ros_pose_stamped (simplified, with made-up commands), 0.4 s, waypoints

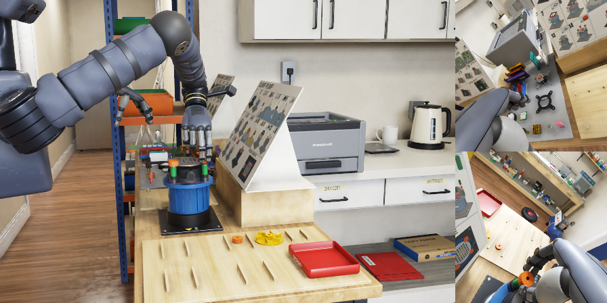R 498 -133 196, -2 -4 -100, -42 -91 4, 20, tips 15 28 125, 24 64 126, 7 63 126, -10 40 66, -21 39 59. L 472 305 240, 0 0 -100, -100 0 0, 96, tips 15 12 123, 21 -106 124, 4 -106 125, -13 -107 122, -28 -104 102. Base. Camera -62 -1149 446, 52 83 -20, 85 -53 -1
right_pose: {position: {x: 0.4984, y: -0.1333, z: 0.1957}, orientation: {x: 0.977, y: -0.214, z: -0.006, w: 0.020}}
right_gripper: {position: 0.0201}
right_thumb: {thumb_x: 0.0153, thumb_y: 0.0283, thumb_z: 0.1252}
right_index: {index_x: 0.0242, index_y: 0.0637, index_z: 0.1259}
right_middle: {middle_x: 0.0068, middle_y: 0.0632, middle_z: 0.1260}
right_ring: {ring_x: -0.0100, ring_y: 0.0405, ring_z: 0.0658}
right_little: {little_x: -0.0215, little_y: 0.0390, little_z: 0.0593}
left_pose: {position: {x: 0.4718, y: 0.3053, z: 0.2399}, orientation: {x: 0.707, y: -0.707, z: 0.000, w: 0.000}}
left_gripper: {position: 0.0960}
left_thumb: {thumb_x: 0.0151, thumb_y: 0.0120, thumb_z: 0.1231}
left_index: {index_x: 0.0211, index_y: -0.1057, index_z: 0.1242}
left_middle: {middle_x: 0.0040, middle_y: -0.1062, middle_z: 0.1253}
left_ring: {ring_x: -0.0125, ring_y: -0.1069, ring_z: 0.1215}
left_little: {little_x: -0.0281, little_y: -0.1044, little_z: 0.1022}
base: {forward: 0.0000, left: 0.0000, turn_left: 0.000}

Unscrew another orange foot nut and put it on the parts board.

right_pose: {position: {x: 0.4991, y: -0.1329, z: 0.1948}, orientation: {x: 0.994, y: 0.106, z: 0.003, w: 0.015}}
right_gripper: {position: 0.0038}
right_thumb: {thumb_x: 0.0156, thumb_y: 0.0430, thumb_z: 0.1208}
right_index: {index_x: 0.0230, index_y: 0.0580, index_z: 0.1235}
right_middle: {middle_x: 0.0065, middle_y: 0.0589, middle_z: 0.1230}
right_ring: {ring_x: -0.0100, ring_y: 0.0404, ring_z: 0.0628}
right_little: {little_x: -0.0205, little_y: 0.0390, little_z: 0.0563}
left_pose: {position: {x: 0.4716, y: 0.3052, z: 0.2398}, orientation: {x: 0.707, y: -0.707, z: 0.000, w: 0.000}}
base: {forward: 0.0000, left: 0.0001, turn_left: 0.000}
